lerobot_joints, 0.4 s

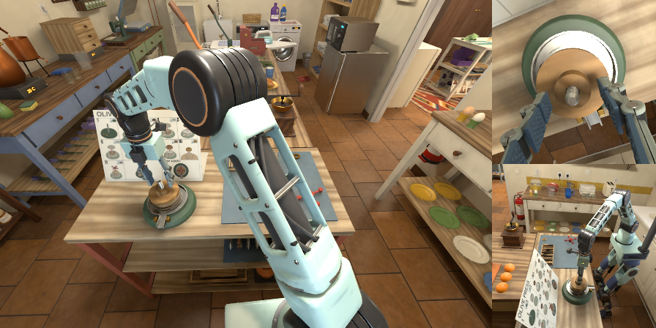R joints -32 38 13 78 -9 64 57, 468 380 152, 0 1 -100, -18 -98 -1, 60. Torso joints 397. Base. Camera 1 128 657, 72 -6 -70, -9 -100 0
{"j1.pos": -32.2, "j2.pos": 38.4, "j3.pos": 13.5, "j4.pos": 78.4, "j5.pos": -9.0, "j6.pos": 63.7, "j7.pos": 57.0, "grip.pos": 43, "t1.pos": 397.4, "forward.pos": 0.0, "left.pos": 0.0, "turn_left.pos": 0.0}

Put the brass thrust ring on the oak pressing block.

{"j1.pos": -24.7, "j2.pos": 34.2, "j3.pos": 12.9, "j4.pos": 81.5, "j5.pos": -7.6, "j6.pos": 64.7, "j7.pos": 49.0, "grip.pos": 43, "t1.pos": 397.3, "forward.pos": 0.0, "left.pos": 0.0, "turn_left.pos": 0.0}
